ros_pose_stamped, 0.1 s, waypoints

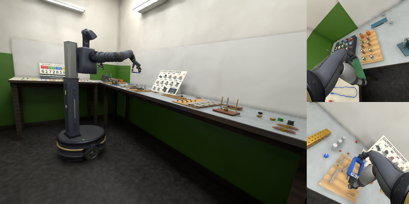R 454 -395 1038, 0 0 -100, 99 -14 0, 89, tips 15 -6 124, 24 98 125, 6 98 126, -10 43 56, -22 42 51. L 455 395 1037, 0 0 -100, -99 -15 0, 55, tips 15 1 125, 15 -94 127, 6 -45 63, -10 -43 56, -22 -42 51. Base. Camera -721 -1656 1025, 76 62 -19, 64 -76 8
right_pose: {position: {x: 0.4539, y: -0.3946, z: 1.0376}, orientation: {x: 0.754, y: 0.657, z: 0.001, w: 0.000}}
right_gripper: {position: 0.0886}
right_thumb: {thumb_x: 0.0151, thumb_y: -0.0056, thumb_z: 0.1243}
right_index: {index_x: 0.0236, index_y: 0.0977, index_z: 0.1252}
right_middle: {middle_x: 0.0065, middle_y: 0.0982, middle_z: 0.1258}
right_ring: {ring_x: -0.0099, ring_y: 0.0425, ring_z: 0.0561}
right_little: {little_x: -0.0219, little_y: 0.0417, little_z: 0.0508}
left_pose: {position: {x: 0.4545, y: 0.3950, z: 1.0372}, orientation: {x: 0.757, y: -0.653, z: 0.000, w: 0.002}}
left_gripper: {position: 0.0546}
left_thumb: {thumb_x: 0.0147, thumb_y: 0.0005, thumb_z: 0.1246}
left_index: {index_x: 0.0151, index_y: -0.0936, index_z: 0.1268}
left_middle: {middle_x: 0.0062, middle_y: -0.0446, middle_z: 0.0629}
left_ring: {ring_x: -0.0099, ring_y: -0.0429, ring_z: 0.0560}
left_little: {little_x: -0.0220, little_y: -0.0422, little_z: 0.0506}
base: {forward: 0.0000, left: 0.0000, turn_left: 0.000}

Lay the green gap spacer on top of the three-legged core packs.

right_pose: {position: {x: 0.4537, y: -0.3946, z: 1.0382}, orientation: {x: 0.757, y: 0.654, z: 0.001, w: 0.001}}
right_gripper: {position: 0.0740}
right_thumb: {thumb_x: 0.0154, thumb_y: 0.0163, thumb_z: 0.1263}
right_index: {index_x: 0.0235, index_y: 0.0852, index_z: 0.1270}
right_middle: {middle_x: 0.0064, middle_y: 0.0883, middle_z: 0.1262}
right_ring: {ring_x: -0.0100, ring_y: 0.0427, ring_z: 0.0559}
right_little: {little_x: -0.0215, little_y: 0.0418, little_z: 0.0507}
left_pose: {position: {x: 0.4544, y: 0.3950, z: 1.0373}, orientation: {x: 0.755, y: -0.656, z: -0.002, w: 0.004}}
left_gripper: {position: 0.0394}
left_thumb: {thumb_x: 0.0147, thumb_y: -0.0115, thumb_z: 0.1256}
left_index: {index_x: 0.0156, index_y: -0.0821, index_z: 0.1276}
left_middle: {middle_x: 0.0062, middle_y: -0.0446, middle_z: 0.0628}
left_ring: {ring_x: -0.0101, ring_y: -0.0427, ring_z: 0.0560}
left_little: {little_x: -0.0213, little_y: -0.0413, little_z: 0.0513}
base: {forward: 0.0000, left: 0.0000, turn_left: 0.001}
